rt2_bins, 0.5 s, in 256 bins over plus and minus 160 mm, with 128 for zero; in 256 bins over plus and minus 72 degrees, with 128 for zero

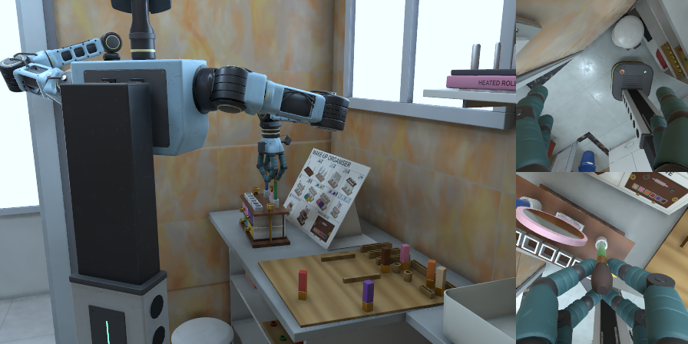R 439 -208 228, 0 -1 -100, -45 -89 1, 8, tips 18 -12 130, 19 12 131, -19 6 131, -19 -5 131. L 353 336 451, 0 0 -100, 0 -100 0, 112, tips 19 66 131, 19 -66 131, -19 -66 131, -19 66 131. Base. Camera -952 -696 568, 91 35 -21, 36 -93 -1

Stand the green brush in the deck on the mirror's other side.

0 128 127 119 128 128 128 255 128 128 128 128 128 128 128 128 128 128 128 128 128 128 128 128 128 128 0 128 128 128 128 128 128 128 128 128 128 128 128 128 128 128
